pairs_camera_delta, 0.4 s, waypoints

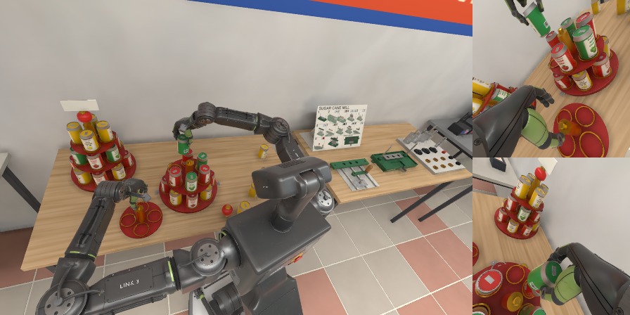R -234 -76 972, -17 68 71, -80 -52 31, 46, tips 15 16 124, 23 77 126, 6 76 125, -10 42 57, -21 41 52. L -394 169 890, -16 69 71, -11 70 -70, 63, tips 15 -8 124, 24 -86 125, 6 -86 126, -10 -40 66, -22 -39 60. Base. Camera 972, 17 -68 -71

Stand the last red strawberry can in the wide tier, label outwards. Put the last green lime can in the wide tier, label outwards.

R: position x=-47 y=+54 z=+14 rotation rx=+0.1 ry=+0.7 rz=+1.0 grip=-15 thumb thumb_x=+0 thumb_y=+7 thumb_z=-1 index index_x=+0 index_y=-4 index_z=-1 middle middle_x=+0 middle_y=-3 middle_z=+0 ring ring_x=+0 ring_y=+0 ring_z=+0 little little_x=+0 little_y=-1 little_z=+1 | L: position x=-10 y=+19 z=+4 rotation rx=-0.6 ry=+1.8 rz=+2.2 grip=+1 thumb thumb_x=+0 thumb_y=+0 thumb_z=+0 middle middle_x=+0 middle_y=+0 middle_z=+0 ring ring_x=+0 ring_y=+0 ring_z=+0 little little_x=+0 little_y=+0 little_z=+0 | base forward=+0 left=+0 turn_left=+0.0
